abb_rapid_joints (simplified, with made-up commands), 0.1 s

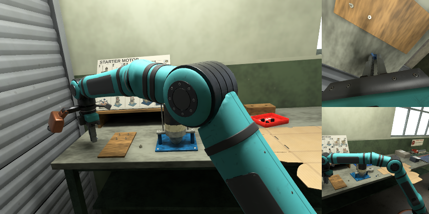R joints -23 31 67 0 82 -82, 888 356 43, -1 0 -100, -97 -26 0, 10. Camera 61 352 385, 90 -35 -28, -38 -92 -8
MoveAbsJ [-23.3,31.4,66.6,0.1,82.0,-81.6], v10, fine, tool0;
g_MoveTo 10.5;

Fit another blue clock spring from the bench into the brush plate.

MoveAbsJ [-22.1,28.4,66.9,0.1,84.7,-85.3], v300, fine, tool0;
g_MoveTo 0.5;
